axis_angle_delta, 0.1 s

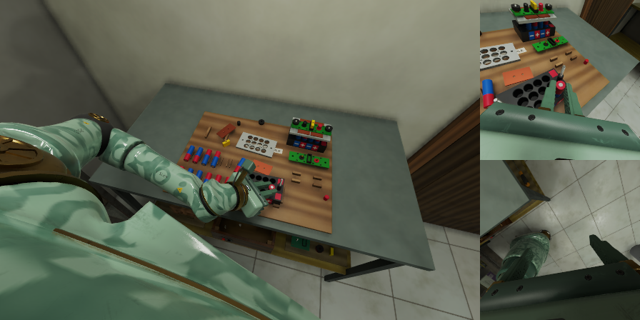R 356 -434 145, 0 0 -100, 0 -100 0, 110. L 389 110 86, 74 -38 -56, -46 -89 0, 17. Base. Head 32 55. Camera 119 39 608, 49 31 -82, 54 -84 0

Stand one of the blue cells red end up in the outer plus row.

right position: 0.0 0.0 0.0
left position: 0.0 0.1 -0.5; gripper: 0.0
base: 0.0 0.0 0.0
